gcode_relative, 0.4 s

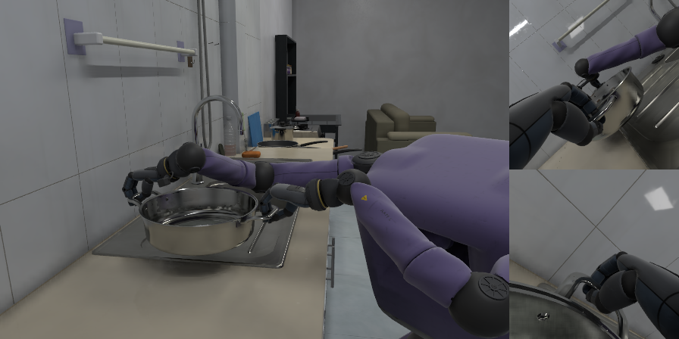R 730 -519 127, 24 -34 -91, 52 -75 42, 0, tips 17 37 104, 26 41 105, 7 41 105. L 529 -207 130, 31 -48 -82, -46 68 -57, 0, tips 17 -35 104, 26 -42 105, 7 -42 105. Camera 1013 473 437, -53 -81 -23, -83 55 -2

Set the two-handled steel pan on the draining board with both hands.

T1 G91 G1 X-62.7 Y-67.2 Z-3.5 A-0.3 B0.0 C-9.3 S0.0
T1 M100 (thumb) 0.4 0.9 -0.3
T2 G91 G1 X-16.4 Y-43.3 Z-3.4 A-2.7 B-1.8 C-7.9 S0.0
